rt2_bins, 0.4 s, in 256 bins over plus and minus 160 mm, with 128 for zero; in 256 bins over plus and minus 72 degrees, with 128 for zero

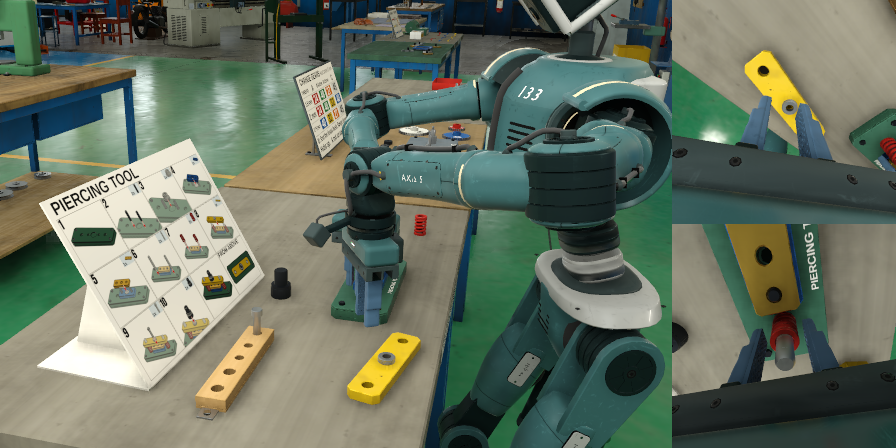R 368 26 58, -1 -1 -100, -97 26 1, 40. L 380 263 113, -1 0 -100, 26 -97 -1, 28. Base. Camera 457 1170 574, -3 -94 -34, -100 2 3

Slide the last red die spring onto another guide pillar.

0 128 122 169 128 128 128 161 128 128 128 128 128 128 190 128 128 128
